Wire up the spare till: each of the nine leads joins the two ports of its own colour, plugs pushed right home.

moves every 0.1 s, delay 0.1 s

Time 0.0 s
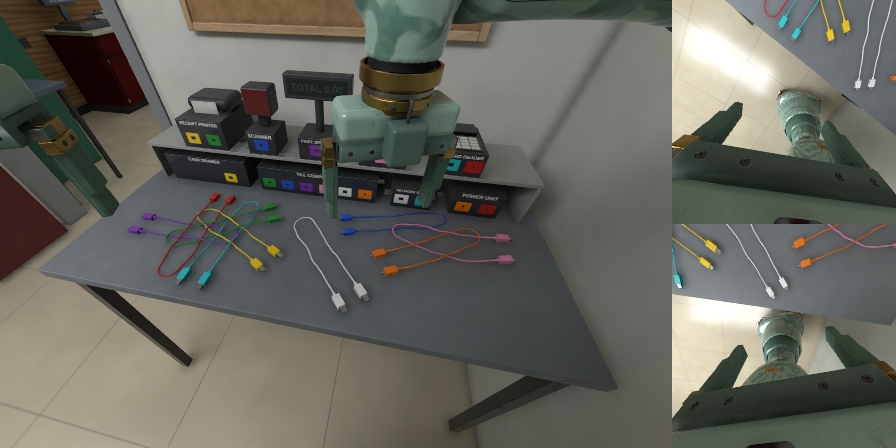C544 R517554310500600499599500517110e589500300 L429545297499600500599501517110e379506246 E490545

hold
R500497499 L500497499
R500490499e500493499 L500490498e502486495
R500482498e500486497 L501482498e504474492
R501475498501500500500e500480495 L501475498501500500500e505469492
R501472498e499478494 L500472498e506469493
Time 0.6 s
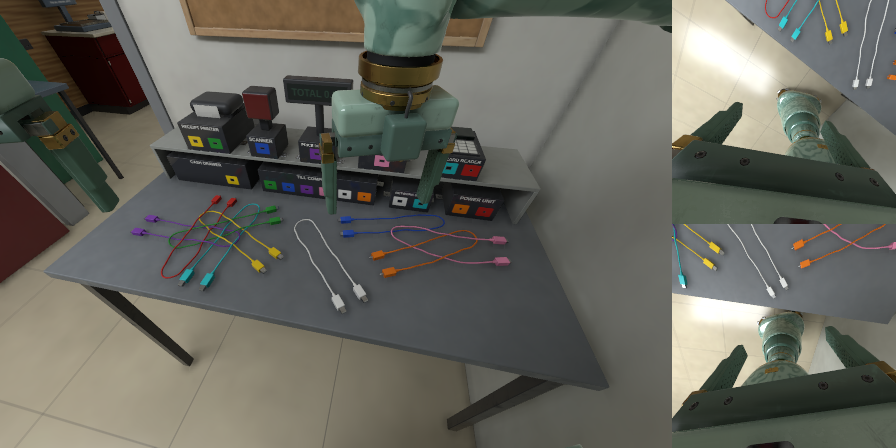C545 R517553311500600499599500517110e588502301 L429544298499600500599501517110e380505246 E490545

R500475500e499479495 L500475500e505472494
R500479500e499480496 L500479501e504475496
R500481500e499480496 L500480501e503476496
R500480500e499480496 L500479500e504475496
R500480500e499481496 L500480499e504476497
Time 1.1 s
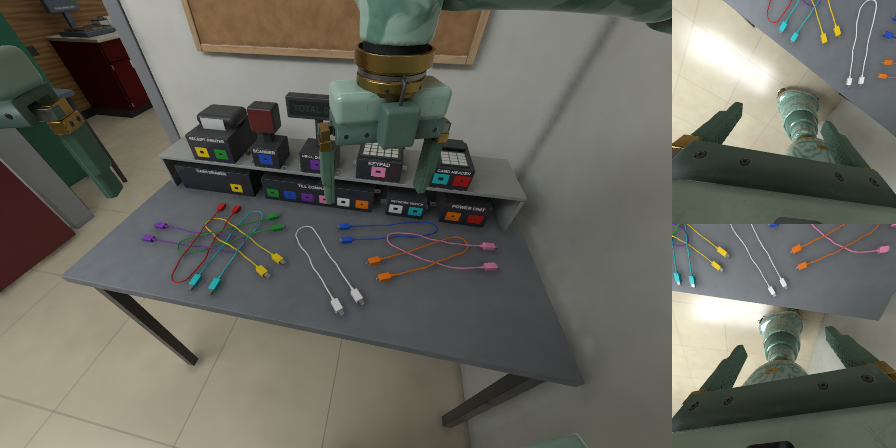C545 R516552315500600499599500517110e587502302 L428543302499600500599501517110e382502247 E490545

R500483500e500482497 L500483500e503478497
R500489501e500486499 L500489501e502482499
hold
R500500500
hold
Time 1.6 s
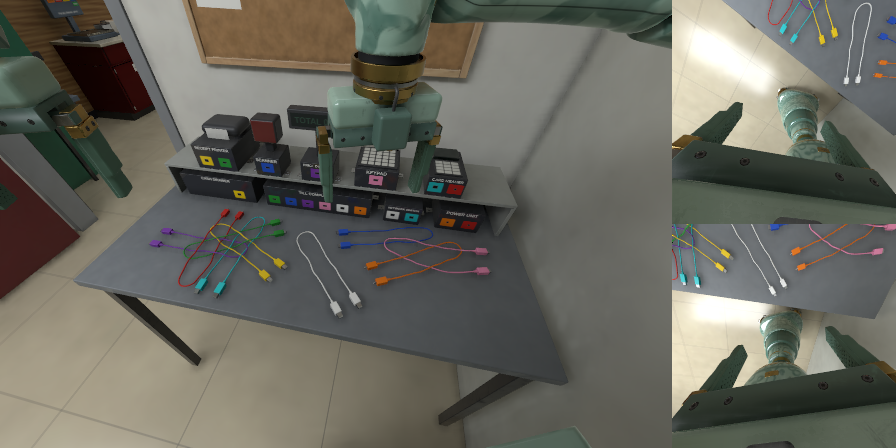C544 R516554318500600499599500517110e586502304 L427546305499600500599501517110e383500249 E490545

L500498500500500500500
hold
B500501500
B502504498
R500499500499500500500 B506510495
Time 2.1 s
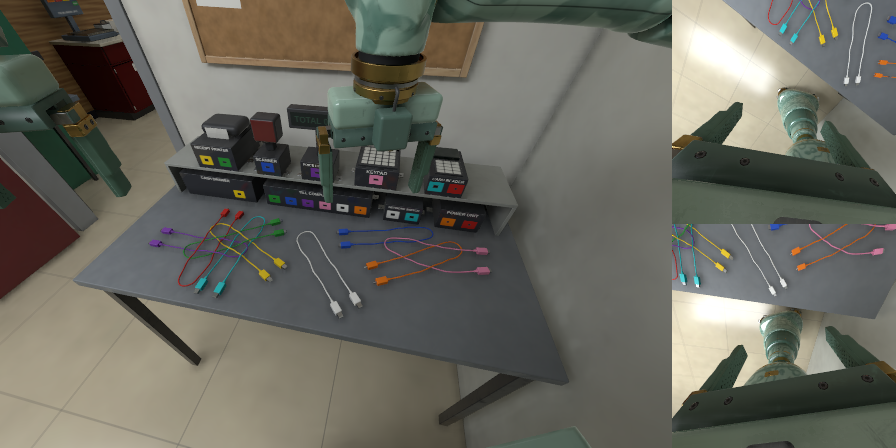C544 R516554318500600500599500517110e586502303 L427545305499600500599501517110e383500249 E490545

L499500500 B509517491
B512523488
B515529486
B518534484
B521539481
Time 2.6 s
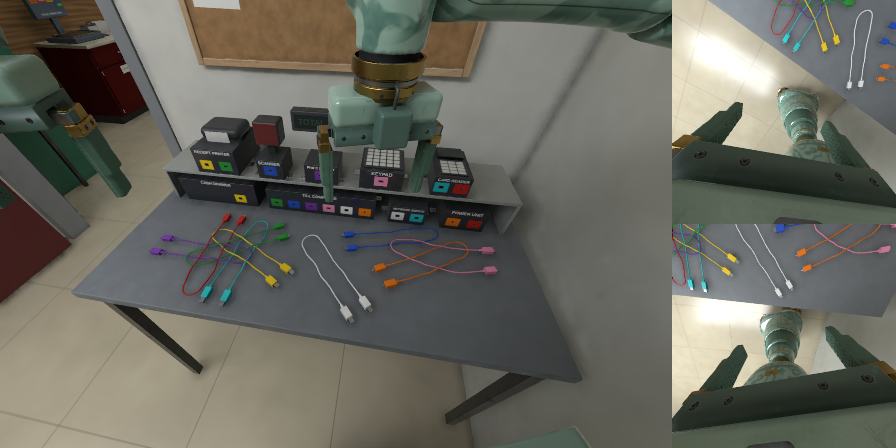C544 R516554318500600499599500517110e588502303 L427545305499600500599501517110e384500248 E490545

B523543479
B525548477
B527550475
B528552474
B530555473
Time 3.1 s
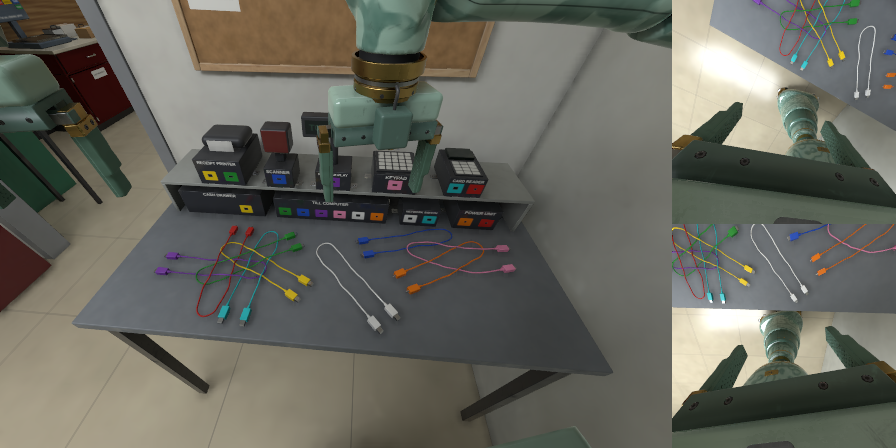C544 R516554318500600499599500517110e589502304 L427545305499600500599501517110e386500247 E490545

B530556472
B531556472
B530556472
B529555473
B528553474
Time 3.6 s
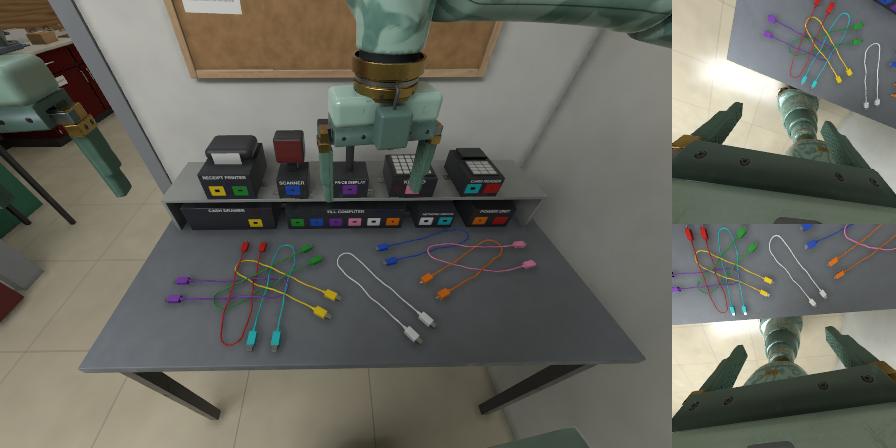C545 R516554318500600499599500517110e589502303 L427545305499600500599501517110e386500246 E490545

B527550475
B526548477
B524544479
B521539481
B519535482
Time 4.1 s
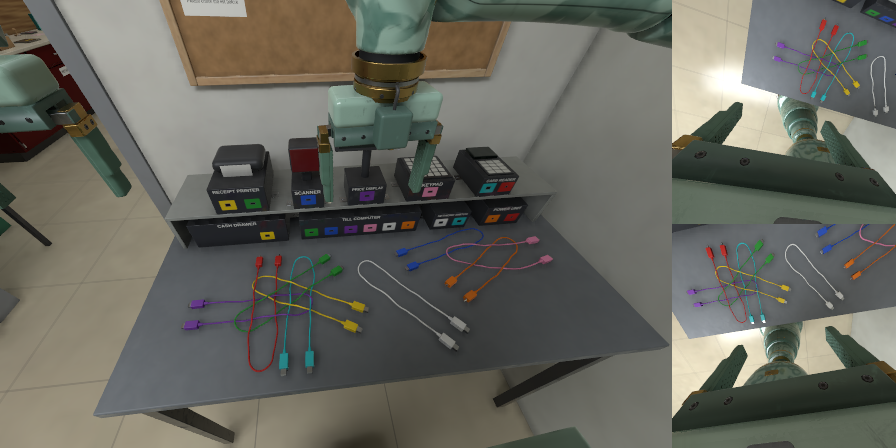C545 R516554318500600499599500517110e589502303 L427545305499600500599501517110e385500247 E490545

B516529485
B512524488
B509518492
B506511495
B503505497
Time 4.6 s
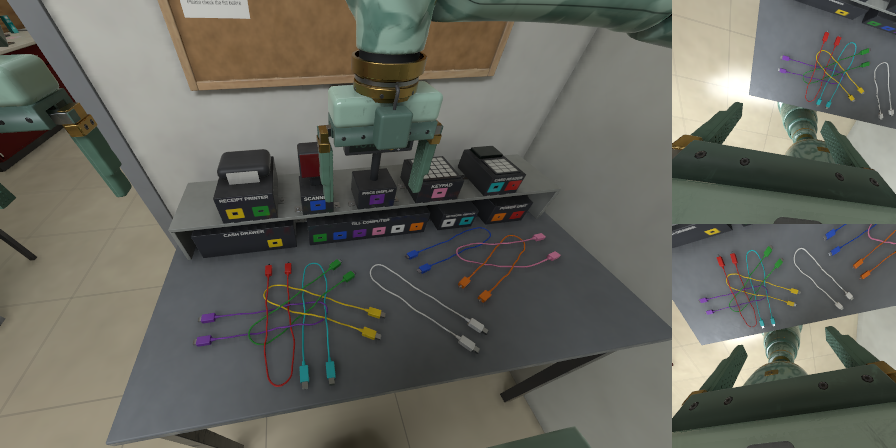C545 R516554318500600499599500517110e587502303 L427545305500600500599501517110e384500248 E490545

hold
hold
hold
hold
hold
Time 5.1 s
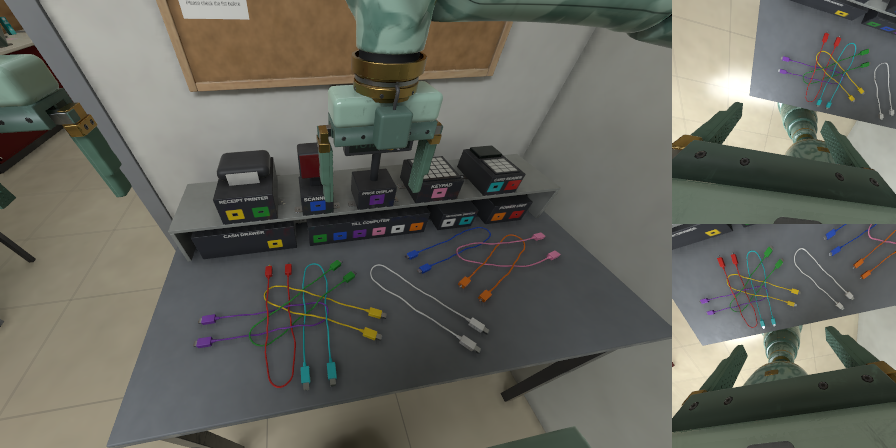C544 R516554318500600499599500517110e586502303 L427545305499600500599501517110e383500249 E490545

hold
hold
hold
L501501500500501500500
L503502501500502500500
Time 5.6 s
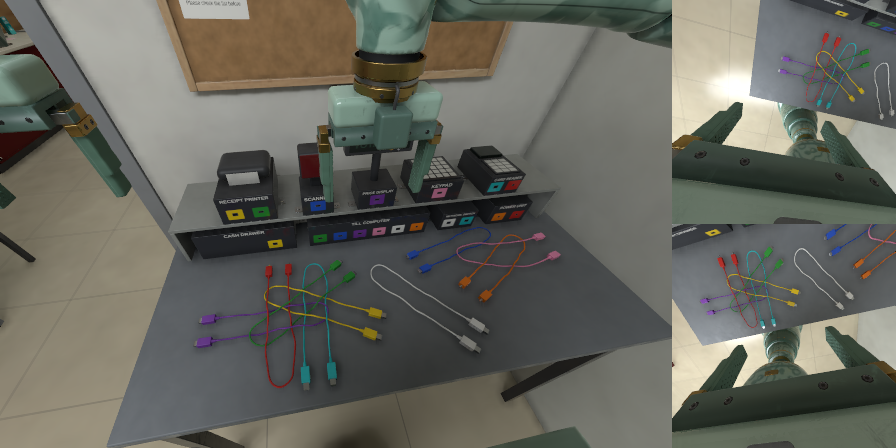C544 R516554318500600499599500517110e587502303 L427545305499600500599501517110e383500249 E490545

L506504502500504499500
L508507504501507499500e499508508
L510509505501509499500e499512511
L512511506501510498500e500514513
L515513507502511498500e500516514
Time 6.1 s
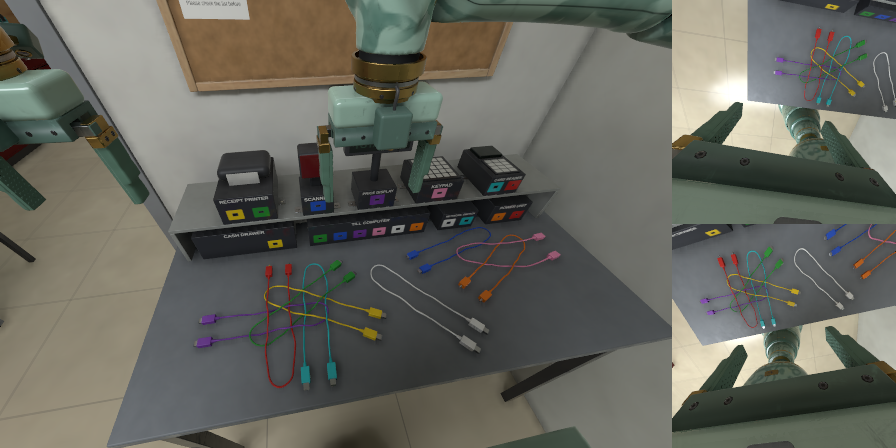C544 R516554318500600499599500517110e587502303 L431549307501600500600499505110e383503252 E490545

L517515507502513497500e500519516
L520516507502515496500e499524517
L522517507503516494500e500526517
L523518507504516493500e499530515
L524518507505516493500e500533515
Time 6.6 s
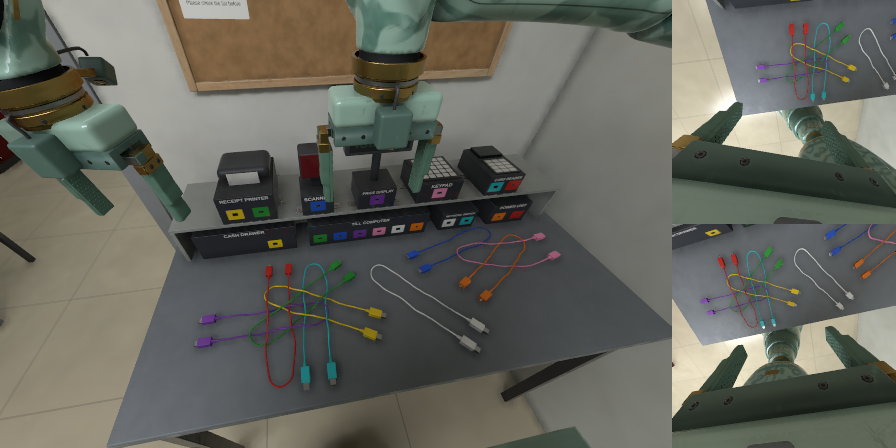C544 R516554318500600499599500517110e586502303 L442558311509600503597492479110e383514261 E490545

L524517507506516491500e500535514
L525517506506516490500e500540511
L524516506507515489500e501543509
L522516506508513488500e501545505
L519514507509512488500e501547501
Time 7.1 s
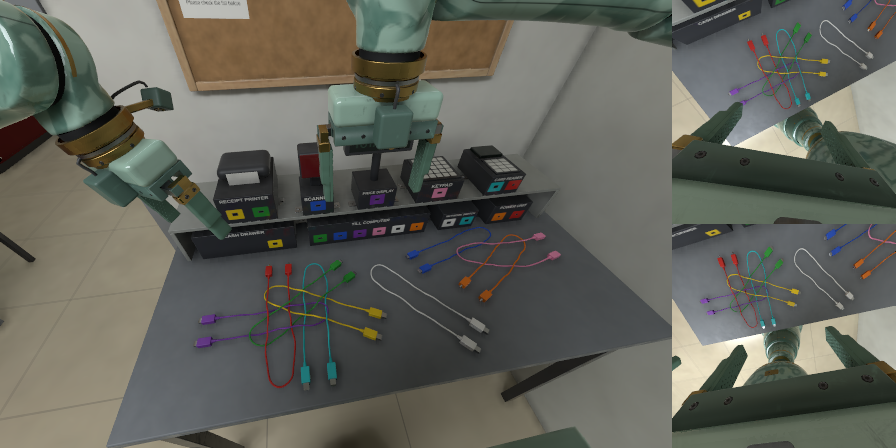C544 R516554318500600499599500517110e586502303 L454567315528595509585479451110e384533268 E490545

L516513507510510487500e504550498
L512513507510508487500e504551493
L506513508511505488500e504549488
L500513508511503488500e504548483
L495514508511500489500e505546479
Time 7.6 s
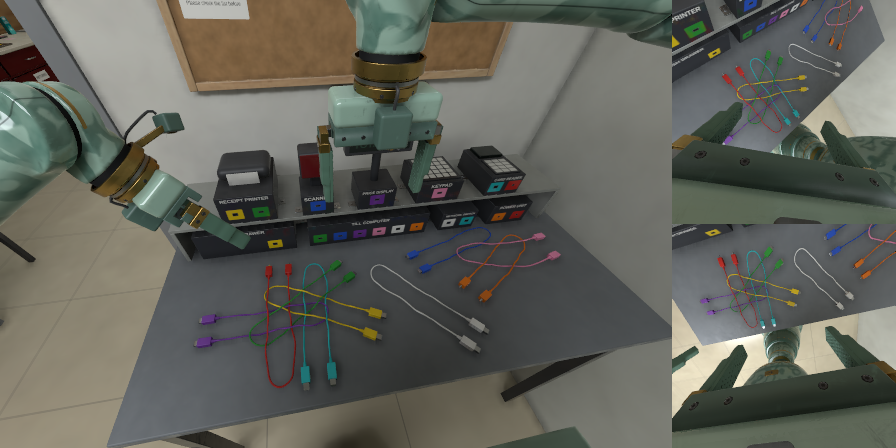C545 R516554318500600499599500517110e587502303 L460574319551584520570473435110e385559266 E490545

L489516508510497491500e506544475
L482517507510495493500e506542471
L476519506510494495500e506539468
L472521504509492497500e507535466
L468522501508491499500e507530464
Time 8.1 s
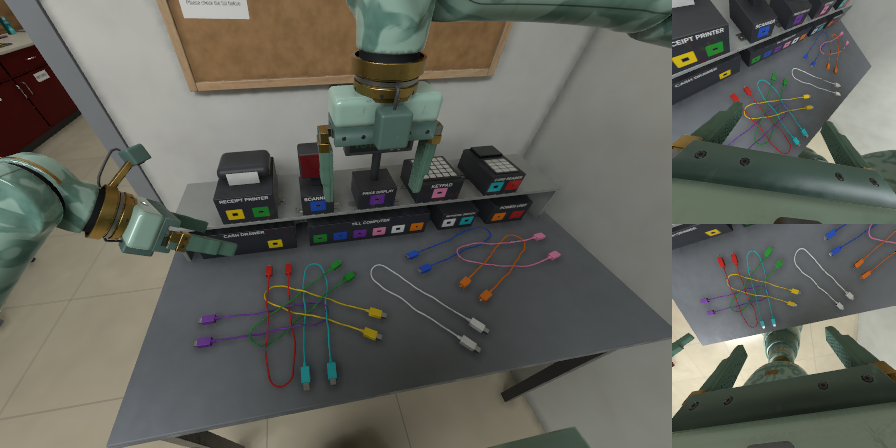C544 R516554318500600499599500517110e587502303 L451583323560571538571475434110e388582252 E490545

L464524498507490501500e507526462
L462525495505490502500e507522463
L461525492504490504500e507518464
L461524490503490505500e507515465
L463522488502491506500e506511467
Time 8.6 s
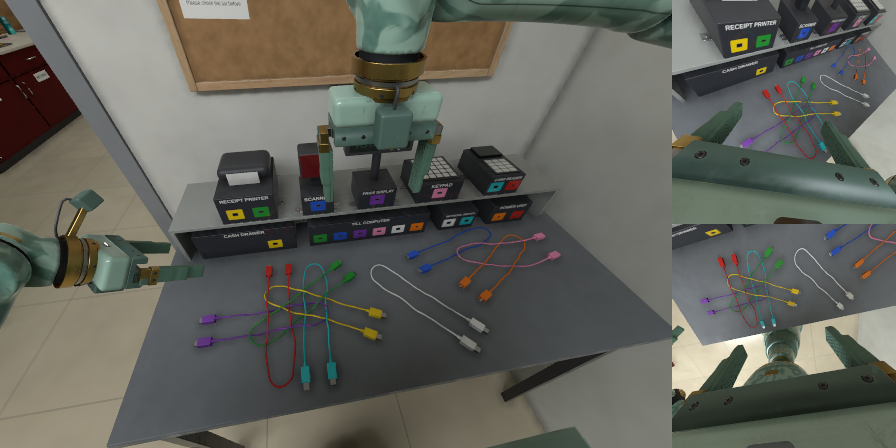C544 R516554318500600499599500517110e587502303 L431596320549568555583484446110e392595232 E490545

L465521486501492507500e505508469
L468519485501492507500e505506472
L472516485500493506500e504504475
L475513486499494505500e503502479
L479510488499496505500
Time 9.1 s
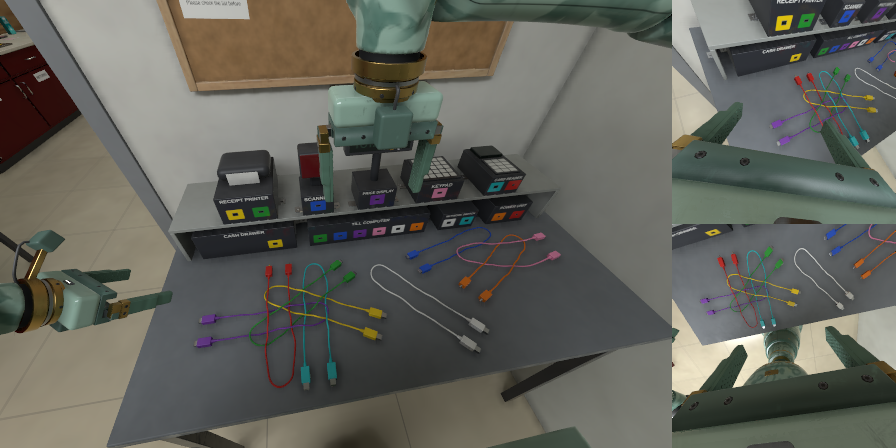C544 R516554318500600499599500517110e587502303 L413606313533571562591495458110e395599216 E490545

L484508491500497504500
L490505493500498503500
L495503496
L498501498499499501500
hold
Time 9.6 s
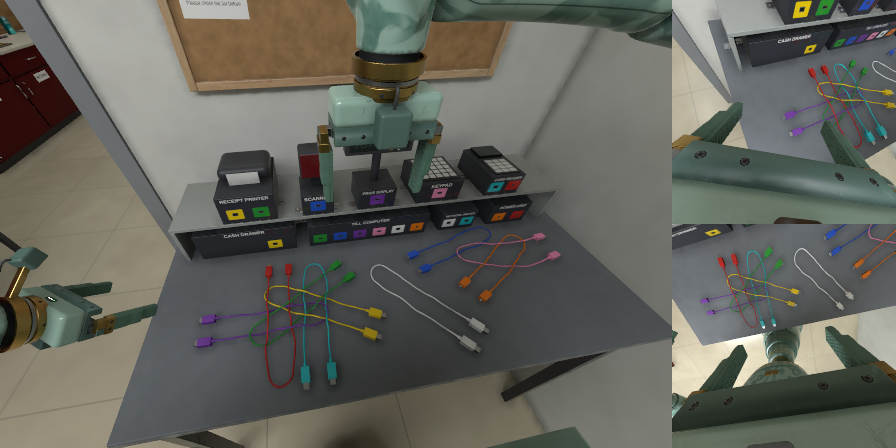C544 R516554318500600499599500517110e586502303 L407610309526573563592500462110e396600209 E490545

hold
hold
R499500499
R496501496498500502500
R491503492496499505500
R485504488494499508500
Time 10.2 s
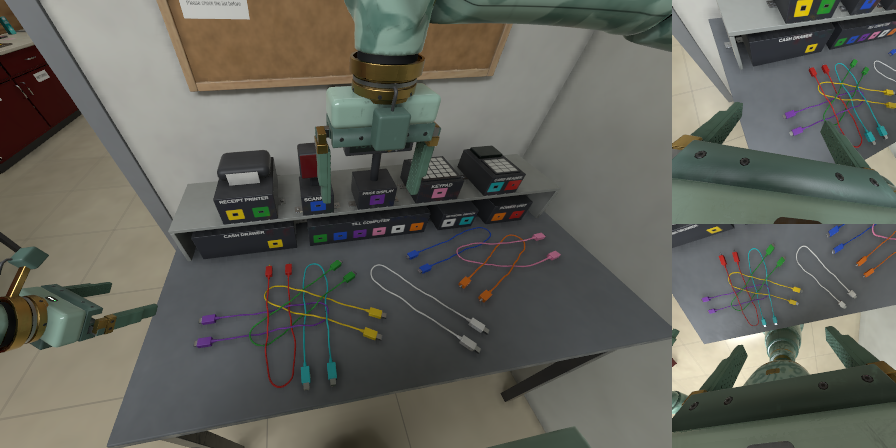C544 R515554317498600497599502517110e586503304 L407609309526573563593500462110e396599209 E490545

R479504483491499511500e499514507
R473503477488500514500e499515507
R468500471484501517500e499521509 L500499500
R464496467481501520500e501527510
R462489464477503522500e500530510
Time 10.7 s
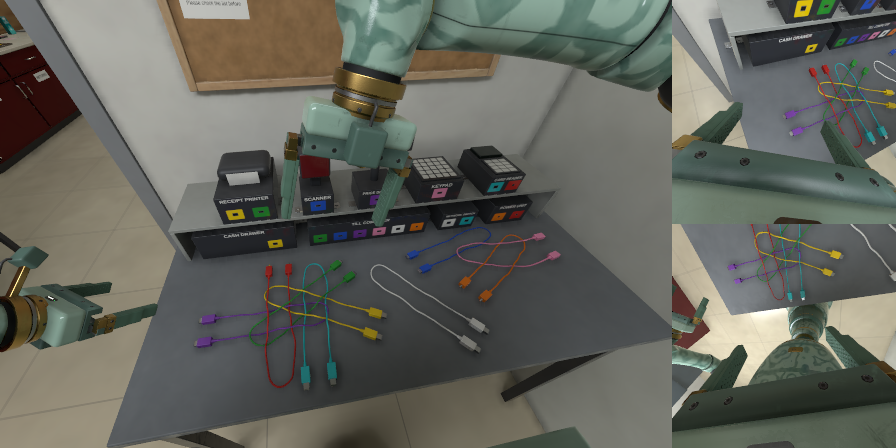C544 R501555305475594476595529513110e586511308 L407609309526573563593500462110e395599210 E490545

R462479462473505524500
R463467463468508525500
R467456468463510526500e504544506
R473445478458512526500
R481435491453514525500
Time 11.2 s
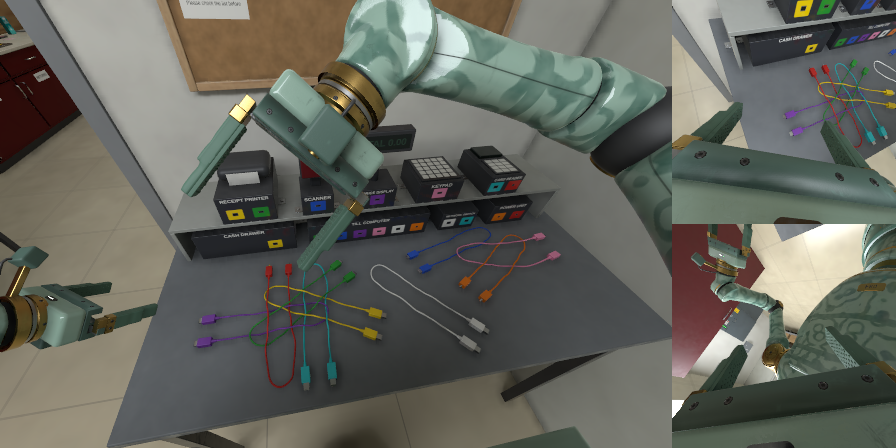C544 R482539287436549441572564474110e586529312 L407609309526573563593500462110e395599210 E490545

R491430507449515523500
R503430526444515521500
R515433547438514519500
R527444567432512516500
R538462583428509515500
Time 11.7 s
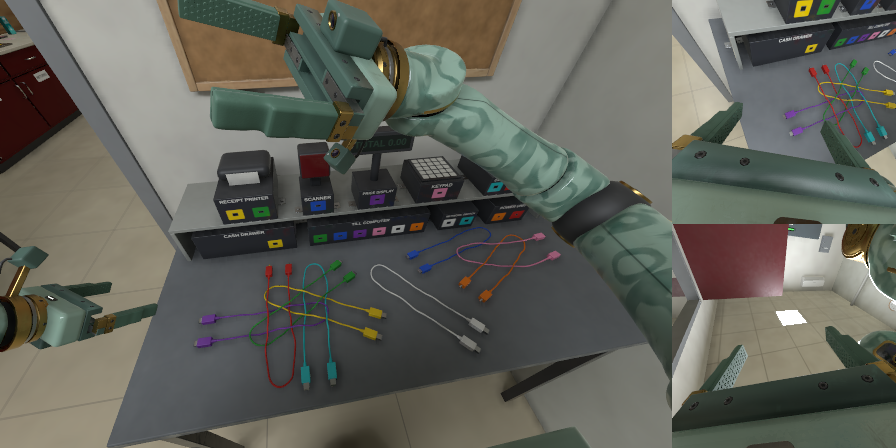C544 R482504300417464458537521410110e589556310 L407609309526573563593500462110e395599210 E490545

R547485592427507514500
R553510594426504515500
R557535590427502516500
R559558581428501517500
R558576566430500517500e511538459
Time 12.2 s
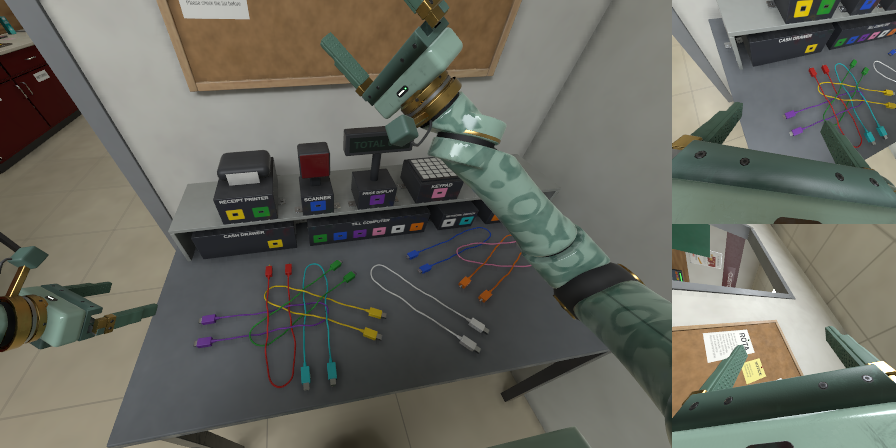C544 R508507347430441539538422451110e596580296 L407609309526573563593500462110e395599209 E490545

R556588548433500517500e510535457
R551595528437500517500e510530457
R547597509440501517500e510525456
R543593493444501515500e511519457
R538585479448501513500e511513459
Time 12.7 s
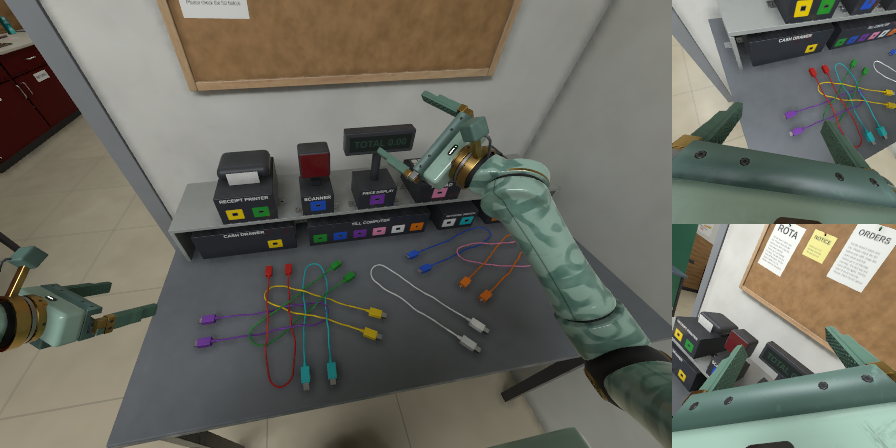C545 R536554363440496580563437545110e603596273 L407609309526573563593500462110e395599209 E490545

R535576472454503509500e510508463
R533567473463505502500e508505470
R531559476470505496500e507502478
R530551476474504494500e506501482
R529543476478504493500e506499484
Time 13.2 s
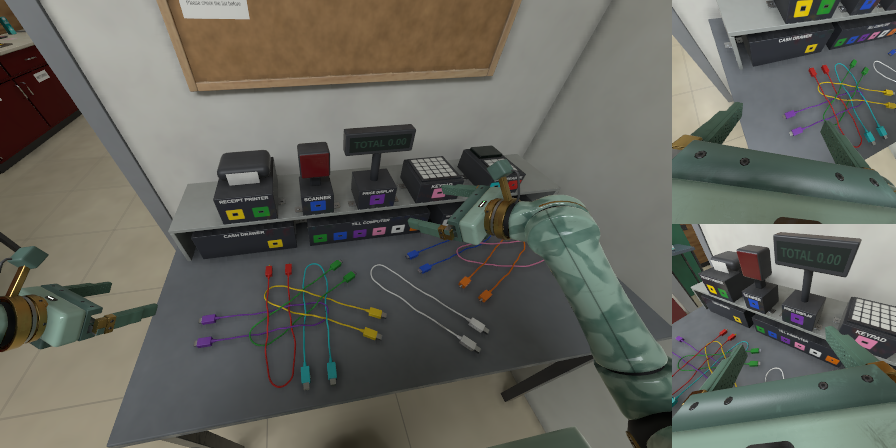C544 R553591350444546569571484568110e608600255 L407609309526573563593500462110e395599210 E490545

R526536476481503494500e505499486
R522530478484503495500e505499488
R518524481486503496500e504499491
R515517485489502496500e503498493
R511511489493501497500e503498495
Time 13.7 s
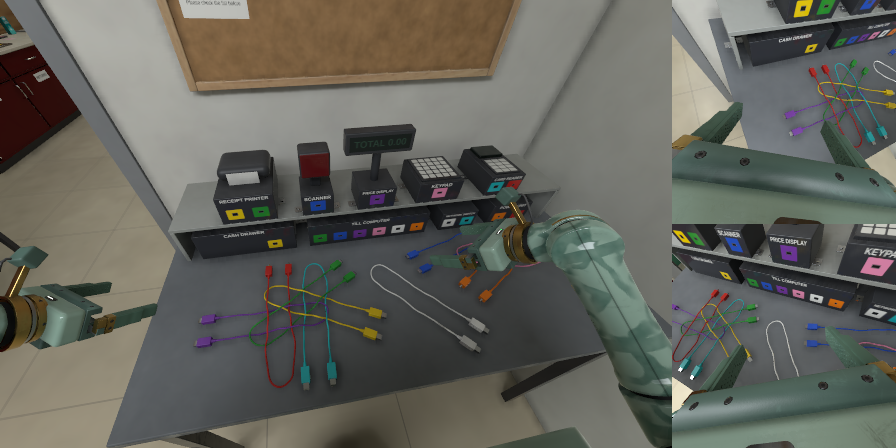C544 R565607339452569554574498567110e610600247 L407609309526573563593500462110e395599210 E490545

R507507493496501498500e502499497
R503503496498500499500e501500499
hold
hold
hold
E511510
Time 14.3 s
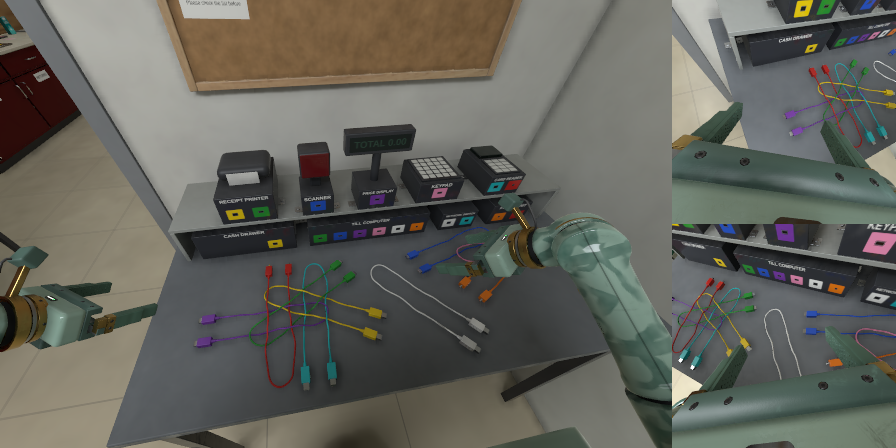C544 R568609336455573551574500567110e611600246 L407609309526573563593500462110e395599210 E490545

E529525
E542536
E538532
hold
hold
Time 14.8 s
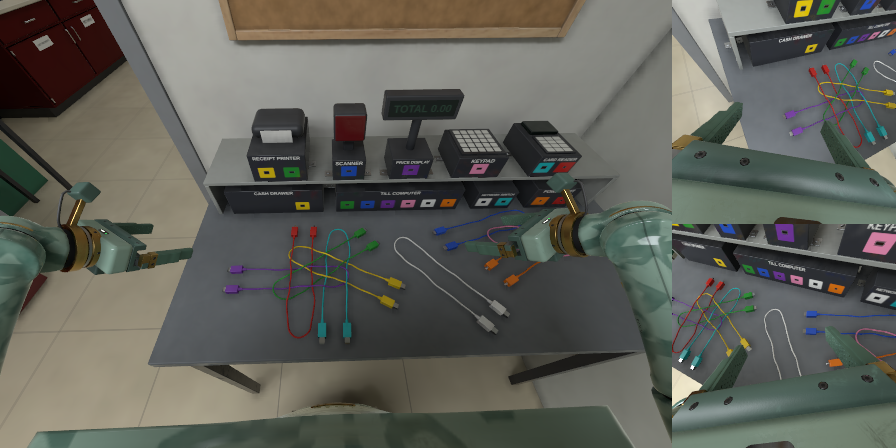C552 R583607328463573557584500555110e612597231 L420606324535573558586500449110e394597228 E499552

R500500500
hold
hold
hold
L504502503500499500485
L510506507499497501460
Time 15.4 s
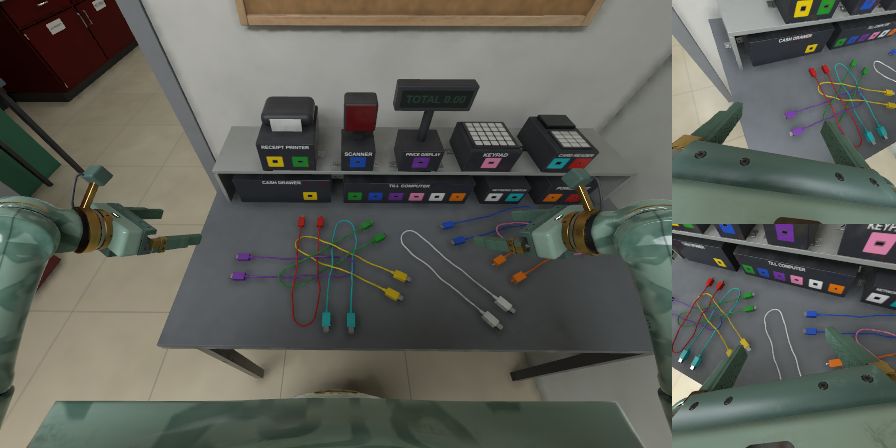C553 R586606326464573558585500553110e612597229 L422606327536573558585500447109e394596231 E500553

L519511514498495501463
L527515520497493501466e523514523
L534519525497491502500e532517529
L537521527496489502500e537517531
L539521528496489502500e541514532
